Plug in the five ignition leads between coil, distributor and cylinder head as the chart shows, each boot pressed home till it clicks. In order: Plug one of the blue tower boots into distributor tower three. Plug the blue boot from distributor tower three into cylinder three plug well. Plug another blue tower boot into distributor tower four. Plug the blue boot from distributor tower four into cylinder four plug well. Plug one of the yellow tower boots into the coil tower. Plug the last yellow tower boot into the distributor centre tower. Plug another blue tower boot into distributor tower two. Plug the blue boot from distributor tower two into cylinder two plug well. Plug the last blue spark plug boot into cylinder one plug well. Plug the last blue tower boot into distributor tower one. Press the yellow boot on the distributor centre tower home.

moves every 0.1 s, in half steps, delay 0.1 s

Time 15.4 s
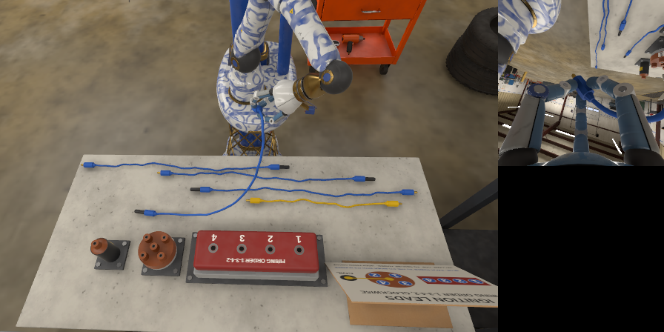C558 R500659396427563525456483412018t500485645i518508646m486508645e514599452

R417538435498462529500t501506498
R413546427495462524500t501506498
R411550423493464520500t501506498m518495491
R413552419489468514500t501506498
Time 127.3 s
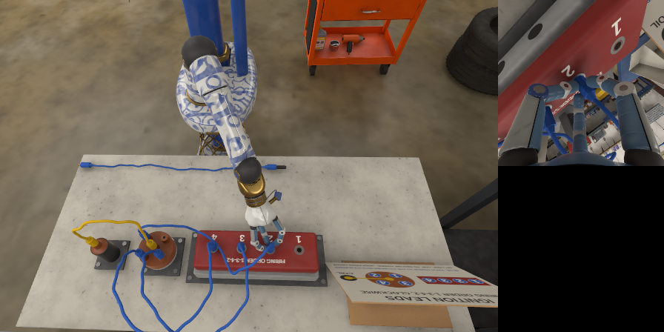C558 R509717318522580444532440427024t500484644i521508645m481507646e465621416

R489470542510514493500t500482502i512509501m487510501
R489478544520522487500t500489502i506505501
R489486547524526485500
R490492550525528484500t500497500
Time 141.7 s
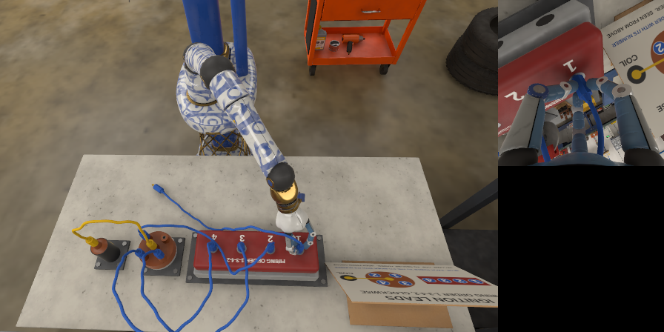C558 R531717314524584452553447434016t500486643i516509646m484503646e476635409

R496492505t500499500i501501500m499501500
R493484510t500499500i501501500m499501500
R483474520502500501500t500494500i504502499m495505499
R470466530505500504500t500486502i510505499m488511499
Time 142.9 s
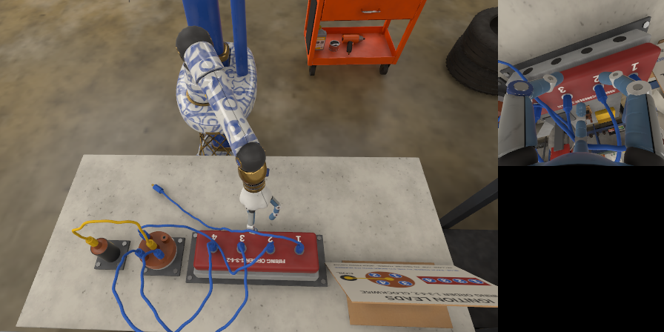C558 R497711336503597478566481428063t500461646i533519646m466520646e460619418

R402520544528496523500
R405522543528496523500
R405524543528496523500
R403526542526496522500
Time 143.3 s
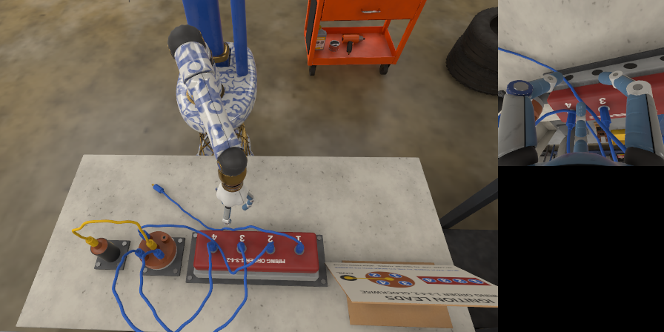C558 R479714344490599494569502428062t500461646i534519646m466519646e457618417

R403528542526496522500
R403530542528494523500
R404530540528494523500
R404532540525496524500
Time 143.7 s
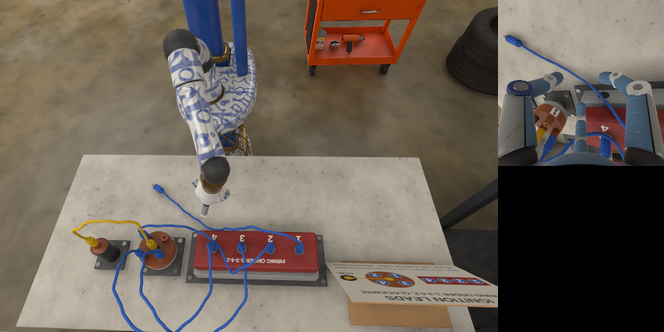C558 R456721355473595514570529434062t500461646i534519646m466519646e453621414

R406534542525496524500
R406536542526496522500
R407536540526496522500e482532474
R407538540526494522500
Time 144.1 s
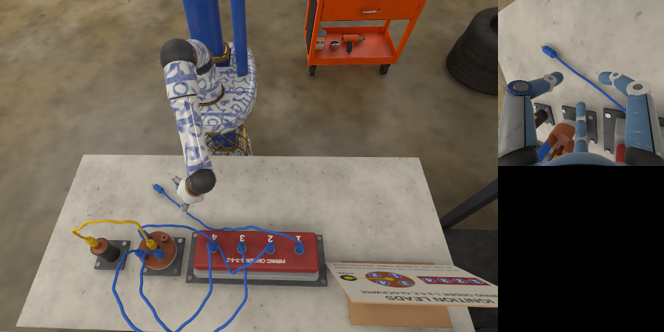C558 R435728364458586529565551444062t500461646i534519646m466519646e450626410

R415538539523494522500
R427536533520496520500
R445530526515498514500
R463524519508498509500
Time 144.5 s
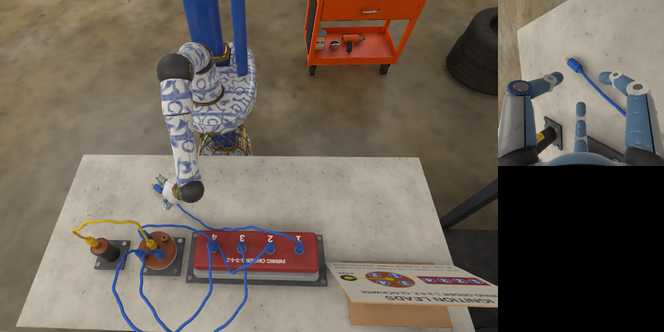C558 R418735372446573541558568455062t500461646i534519646m466519646e448633405

R480514513504498505500
hold
hold
hold
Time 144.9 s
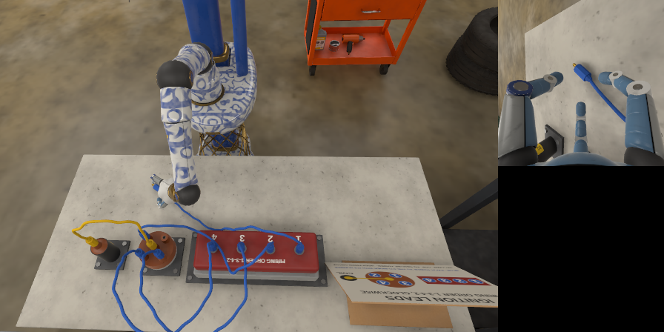C558 R414738374443571542557571458062t500461646i534519646m466519646e448635405

hold
R491512506t500502500i498499500m502499500
R482524514t500504500i496498500m504498500
R477530518t500504500
R476530519t500504500i496498500m504498500
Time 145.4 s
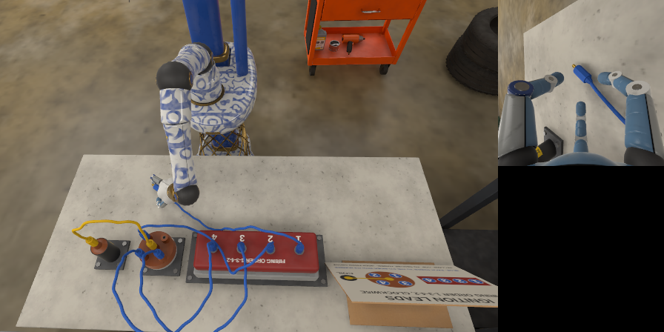C558 R412740376443571542557571458058t500463646i532519646m468518646e447635404

R477528518500498500500t500504500i496498500m504498500
R479524514t500504500i496498500m504498500
R484518511t500504500i496498500m504498500
R488514509t500504500i496498500m504498500
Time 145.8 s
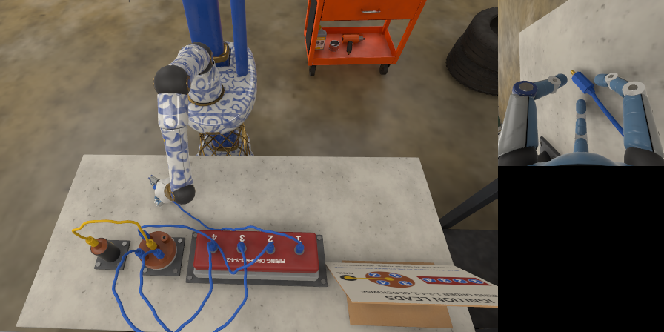C558 R407747379443571542557571458046t500469646i527516646m473516646e445638403

R494510505t500504500i496497500m504498500
R499510502t500504501i497499501m503499501
R500510500t500504500i497499501m503500501
R500510500t500505500i496500501m504501501
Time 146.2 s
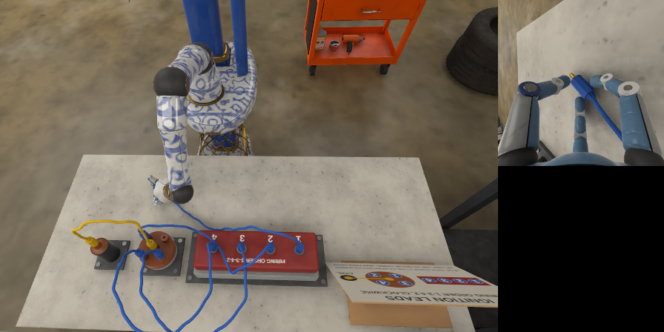C558 R406749380443571542557571458034t500474647i522510646m478510646e445639403

Rt500505500i496501501m504501501
Rt500505500i496502501m504502501
Rt500501500i496502501m504502501
Rt500499500i500504501m504502501
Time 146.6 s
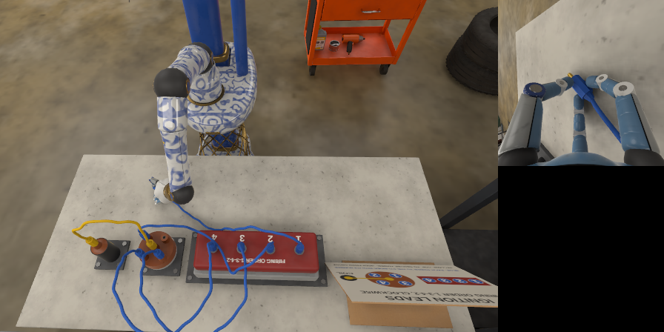C558 R406749380443571542557571458025t500478647i518507646m482507646e445639403

Rm505501501
R499502502t500505498i496502499m503502499
R499494502t500509497i491499497m506500497
R499484502t500510497i489497496m509499496
R500470500t500505498i491496496m508497496
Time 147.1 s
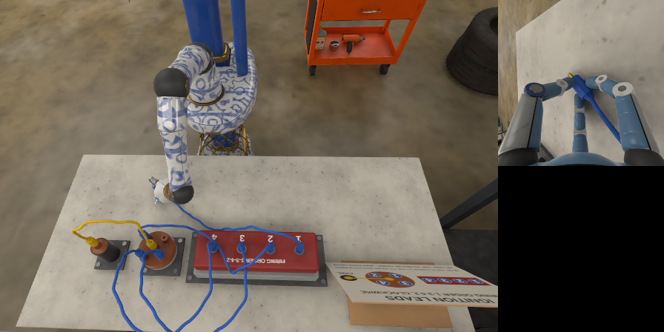C558 R406748380443571542557571458020t500482645i517507646m484507646e444638403

R500462500t500502499m509497496
R500460500i491496496
R500466500t500501500i491497496
R501480498
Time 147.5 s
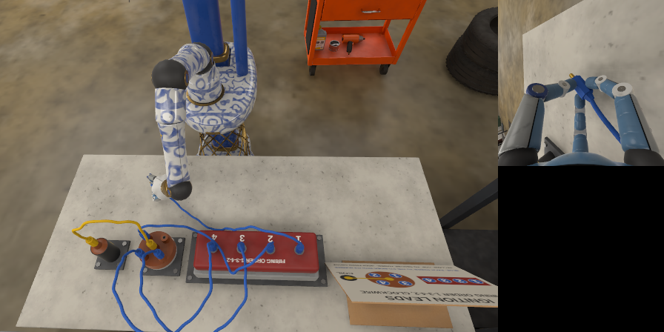C558 R406742380443571542557571458019t500483645i517507646m484507646e444633406

hold
R500498500
hold
hold
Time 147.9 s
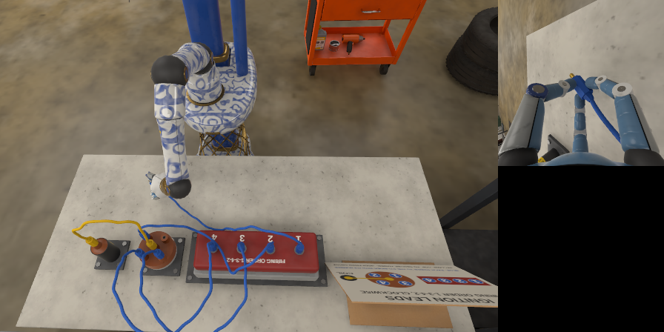C558 R406739380443571542557571458019t500483645i517507646m484507646e445632406

Rm510497495
Ri490498496
hold
Rm509498496
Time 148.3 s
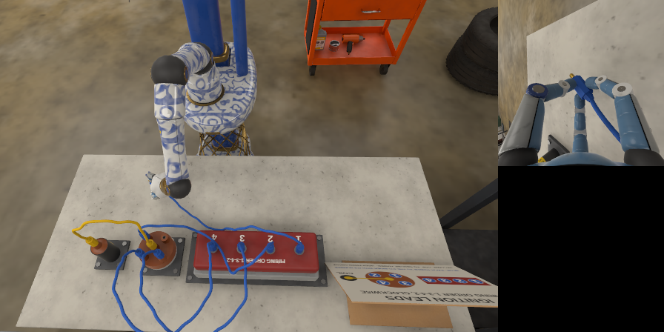C558 R406739380443571542557571458019t500483645i517507646m484507646e445632406

Rm510498496
hold
Rt500501500
hold
hold
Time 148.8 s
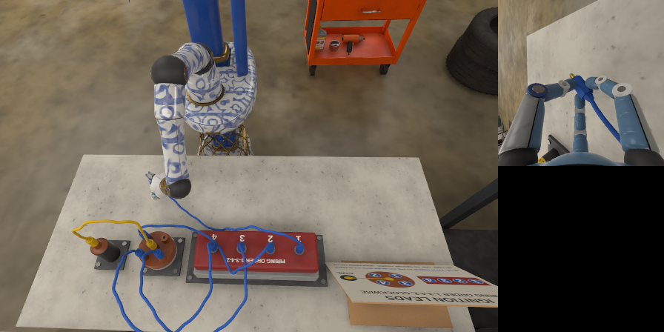C558 R406739380443571542557571458019t500483646i517507646m484507646e445632406

hold
hold
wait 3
Rm511499495
hold
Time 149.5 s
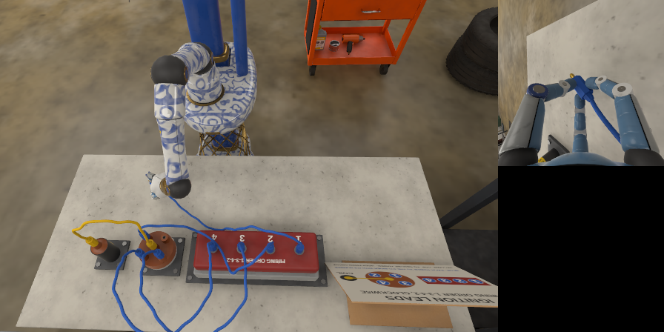C558 R406739380443571542557571458019t500483646i517507646m484507646e445632406

hold
Ri490498496
hold
hold
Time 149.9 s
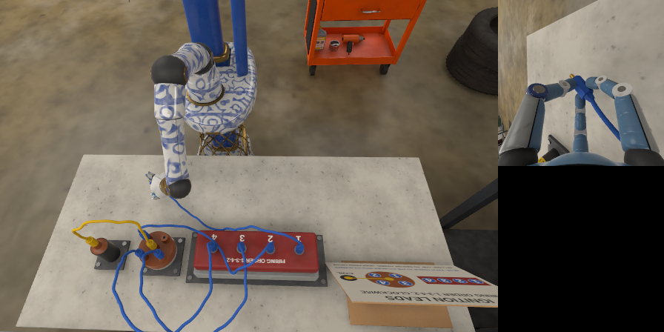C558 R406739380443571542557571458019t500483646i517507646m484508645e445632406

hold
hold
Ri489498496
hold
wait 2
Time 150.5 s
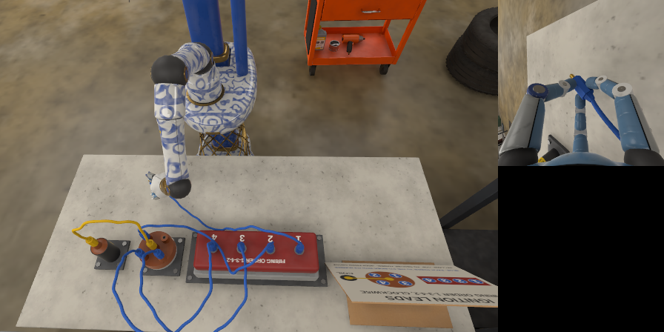C558 R406739380443571542557571458019t500483646i517508646m484508645e445632406

hold
hold
Ri488498495
hold
hold
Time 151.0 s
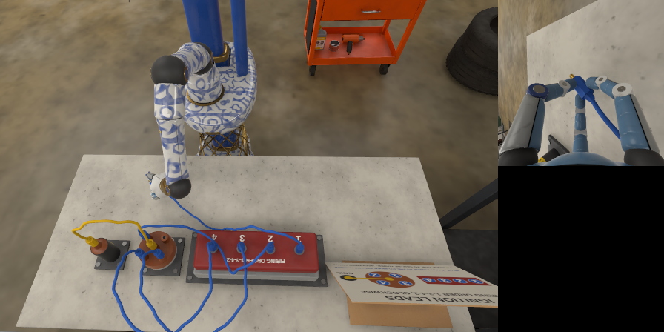C558 R406739380443571542557571458019t500483646i517508646m484508646e445632406

Ri489498495
hold
Rm510498496
R501492498497502498500t500504498i484495492m516495492
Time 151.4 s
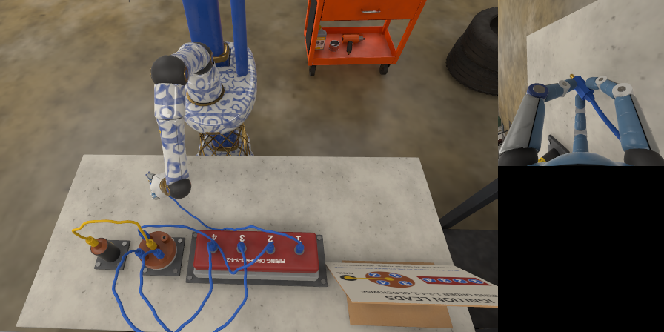C558 R406739380443571542557571458019t500483646i516508646m484508646e445632406

R501478498489506494500t500506497i481493490m518493490
R501462498482512491500m519493490
R501448498475516486500i481494490
R505440494472516484500m519494490
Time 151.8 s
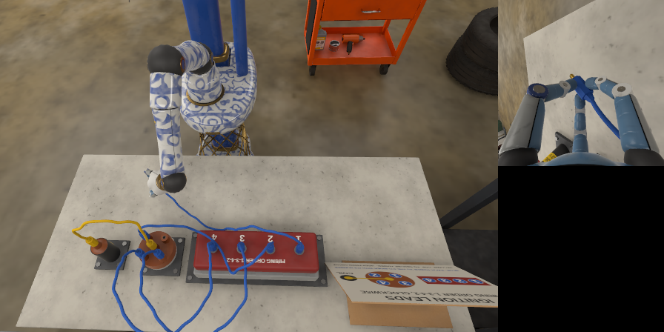C558 R407732380450579537557561446018t500484645i516507645m484507645e442623413

R509440492471516486500i480494489m520494489
R511442488472518487500t500506497i479493488
R515444484472518484500m521493488
R518448479472518484500
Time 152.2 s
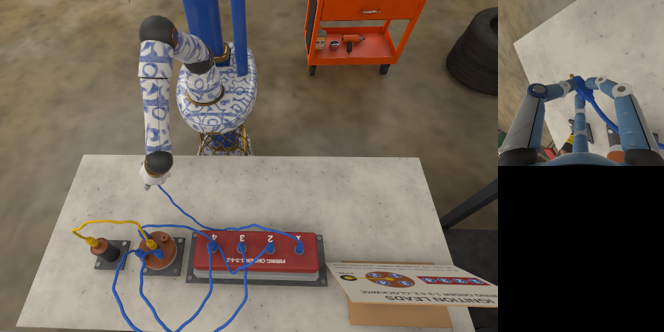C558 R409720377463590524555542428017t500485645i516507645m484507645e439612425

R519452474472518484500i478493488m522493488
R521456468471518486500
R523460467471516486500
R523466462472516484500m521494488
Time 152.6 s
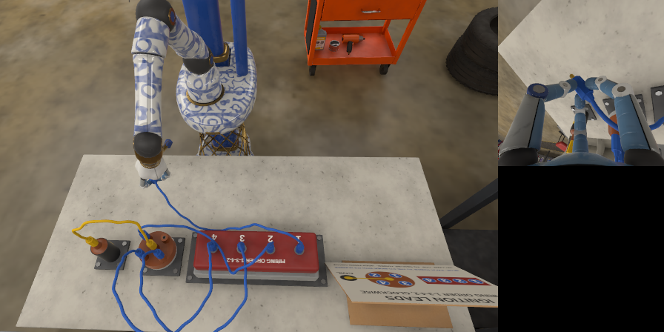C558 R414711370475597508548519415017t500485645i516507645m484507645e439605433

R523470457472516484500
R522474454471518486500t500506498i478494488m522494488
R522480454471518486500
R522484451469516484500
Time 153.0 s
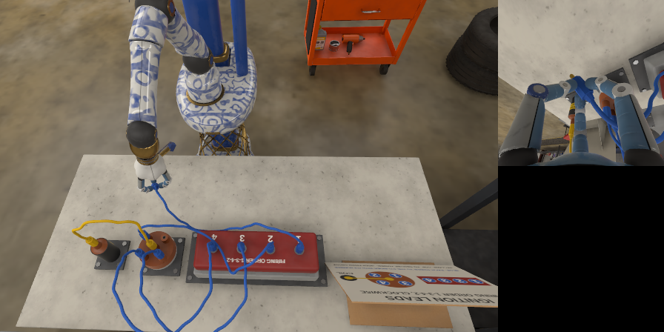C558 R419705360485598490538496407017t500485645i516507645m484507645e438603437

R520488447469516484500
R518492446469516484500
R517498448471516486500m522495488
R515502446471518486500
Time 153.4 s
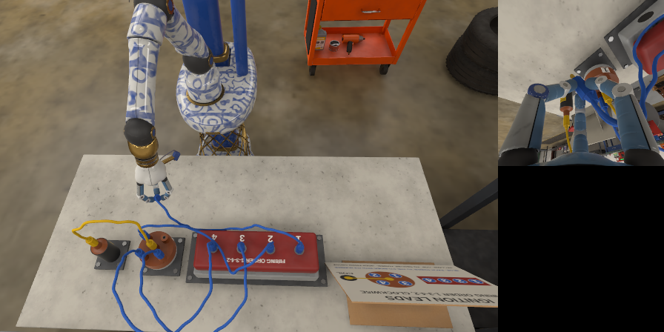C558 R424703348493595470525473407017t500485645i516507645m485507645e437603437

R514504445469518484500
R511506446469516484500t500505498
R508510446469516484500
R506514449471516486500i478495488
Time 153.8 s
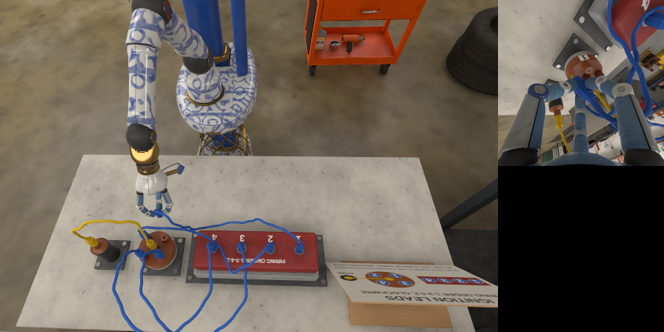C558 R426704336499587451509452413017t500485645i516507645m485507645e435605434

R504516455474514488500
R504516465480510490500
R502516474486508495500
R500512483492504497500t500511494i481491490m518491490
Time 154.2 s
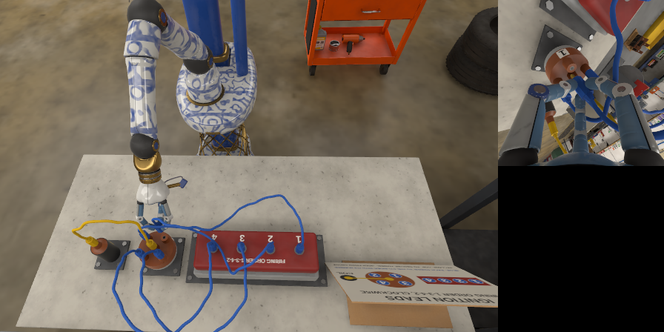C558 R426707328500580440498440420017t500485645i516507645m485507645e433608431

R501508488
R499504494
Rt500506497m519493491
hold
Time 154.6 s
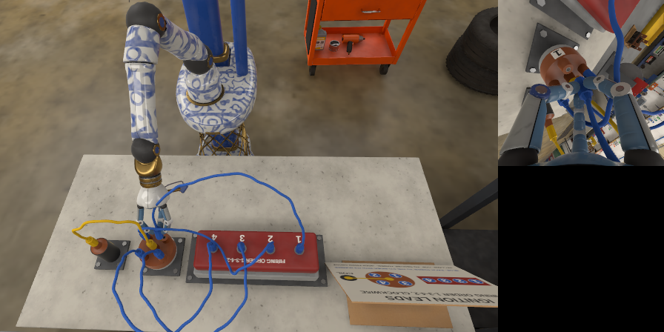C558 R427709326500579438497438421012t500490643i515504645m484505645e432610429

hold
Rt500507497
R500500500503500500500
R501500498513500500500i481494491m519493490
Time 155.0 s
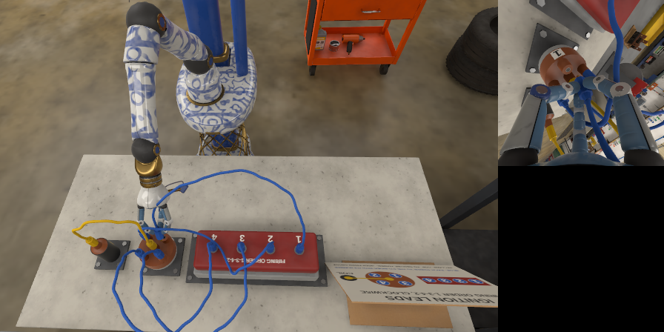C558 R427709326500579439497439421012t500490643i515504645m485505646e432610429

R500500497521500498500i480494490
R500500497526500499500
R498502499526500499500m520493489
R501502498523500500500
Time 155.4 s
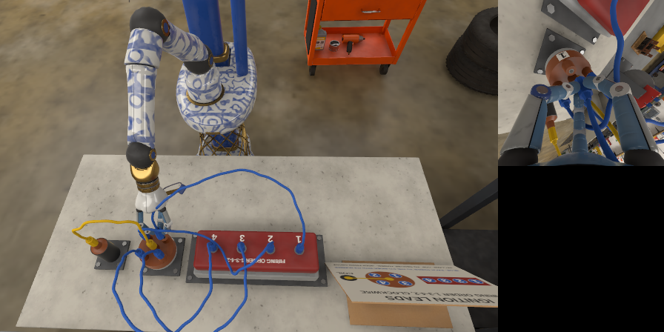C558 R427709326501588453497453412012t500490643i516503645m484504646e435612425

R501502498523500500500
R501502498526500499500
R500502497520500500500
R500500497510500500500
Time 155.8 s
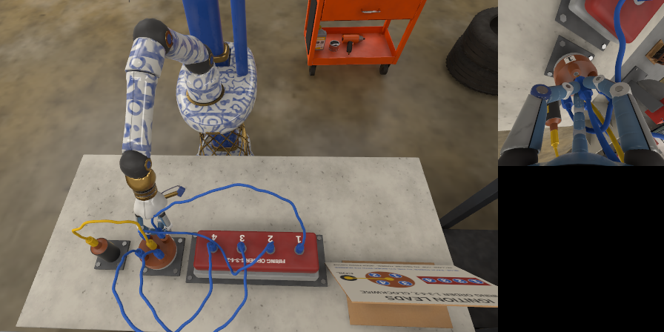C558 R427710326501594467497467406012t500490643i516503645m484504646e436615421

R500500500
hold
hold
hold
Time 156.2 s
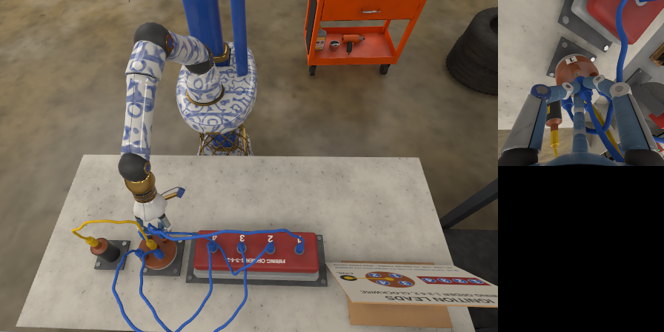C558 R427710326501595469497469405012t500490643i516504645m484504646e436617419

hold
R500500500497500500500
R500500503494500501500
R500504503
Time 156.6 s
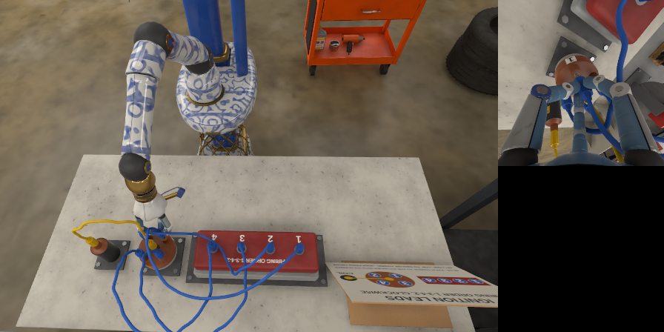C558 R427710326501594467497467406012t500490643i516504645m484504646e436616420

R500510500
R498516499
R500516500
hold
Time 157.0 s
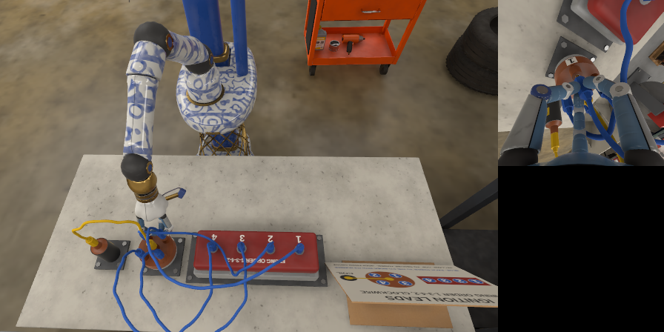C558 R427712326501594467497467406012t500490643i516504645m484505646e436617420

R500504500
hold
hold
R500508500
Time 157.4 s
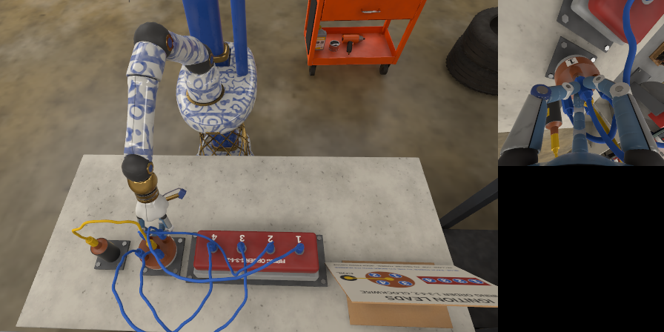C558 R427713326501594466497467406012t500490643i516504645m484505646e436617419

R500516500t500514492i472489482m528488482
R500522500t500518488i466486475m534485475
R500524500t500518488m534485474
R500526500
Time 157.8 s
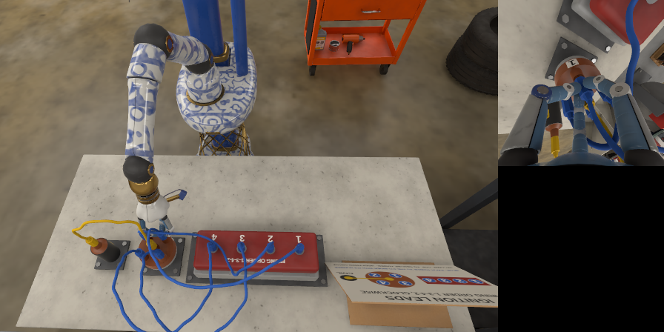C558 R427715326501594466497466406010t500492642i515504645m485505645e436618419

R500530500
hold
hold
R501510498
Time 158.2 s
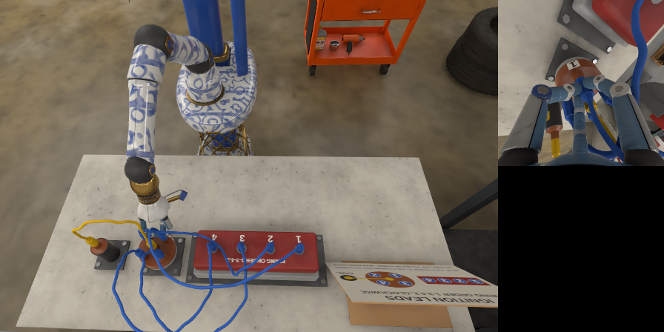C558 R427716326501594466497466406010t500493641i515503645m485505645e436618418

R501502498
R501498498
R501494498
hold
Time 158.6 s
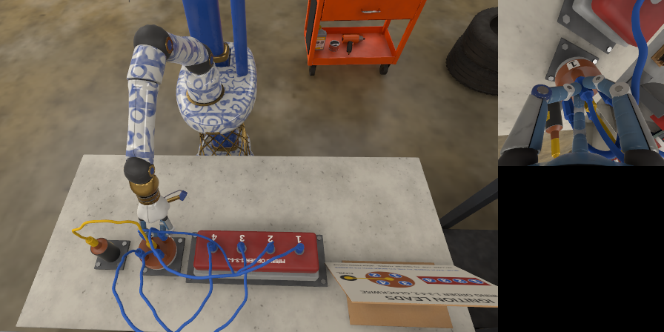C558 R427716326501594467497467406010t500492642i515503645m485505645e436618418

hold
hold
hold
R500496500
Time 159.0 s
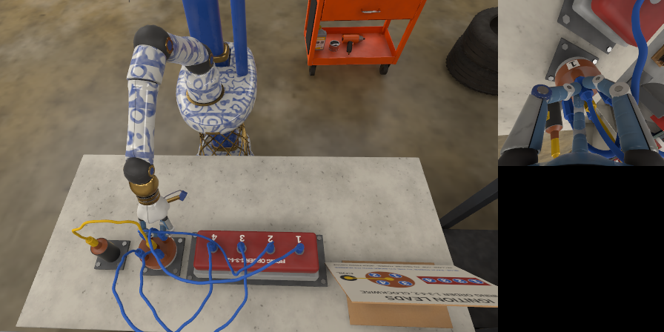C558 R427716326501594467497467406010t500492642i515503645m485504645e436618418

hold
hold
hold
R500498500t500513492i470487479m530487479
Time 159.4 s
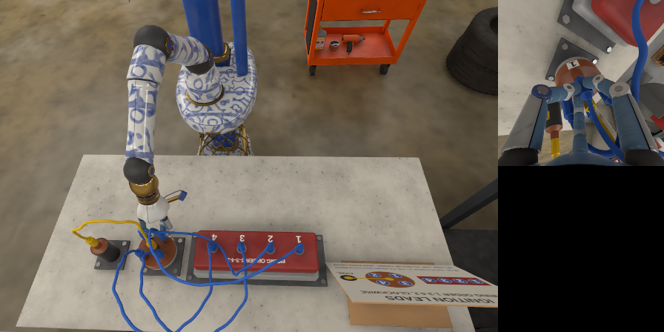C558 R427716326501594467497467406010t500492642i515503645m485504645e436618418

Rt500497499i488497492m512497492
Rt500477504i511510500m490510500
R500498503t500475504i519515501m481515501
R501492508t500475504i521517502m479516502
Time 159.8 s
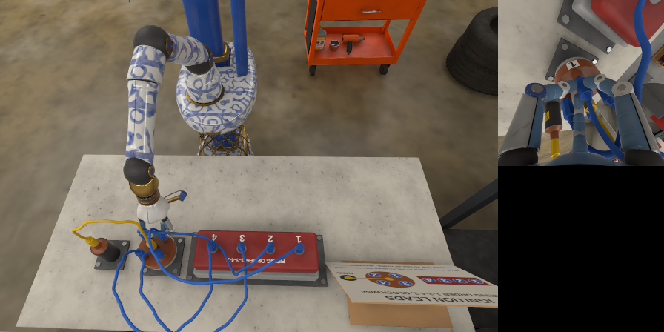C558 R427716326501594467497467406034t500473645i523510645m479510645e436618418

R499486514t500487501i517515501m481515501
R498474529t500495500i509509500m486512500
R499464544499500502500t500499500i500502500
R500458570490500500500i496498501
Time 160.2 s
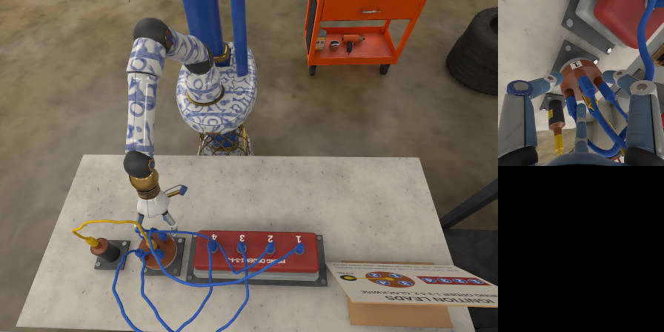C558 R427711332501594466497466406071t500461646i538523646m461524646e436613424

R497454590480500500500i496497500m501499500
R492458604474500501500i497498500m506495500
R489468604474500501500m507494501
R489478594477500500500
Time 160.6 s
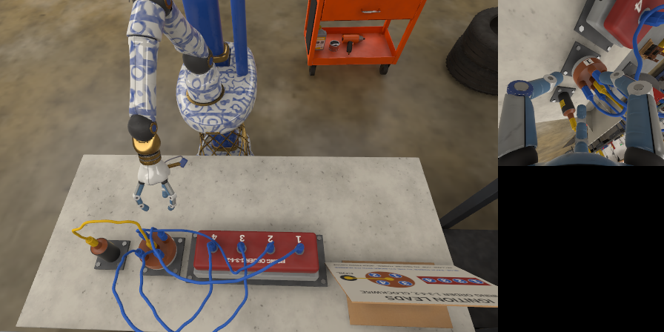C558 R426702351500586450497450414065t500461646i534520646m464521646e436599447

R487486583480500500500
R488492569484500501500
R489496552490500500500
R494498531496500499500
